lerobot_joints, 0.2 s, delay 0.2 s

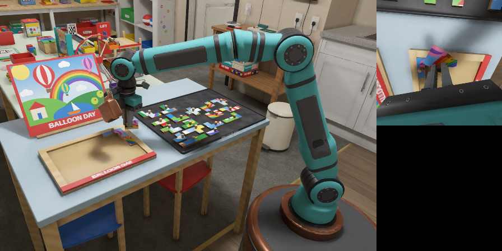R joints -70 20 84 0 75 -59, 328 750 860, 0 0 -100, -77 -64 0, 11. Camera -649 838 1422, 82 -28 -50, -29 -96 6
{"j1.pos": -70.5, "j2.pos": 20.5, "j3.pos": 84.0, "j4.pos": -0.3, "j5.pos": 75.2, "j6.pos": -59.1, "grip.pos": 10}

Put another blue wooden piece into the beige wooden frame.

{"j1.pos": -73.0, "j2.pos": 25.8, "j3.pos": 77.2, "j4.pos": -0.1, "j5.pos": 76.7, "j6.pos": -83.6, "grip.pos": 0}
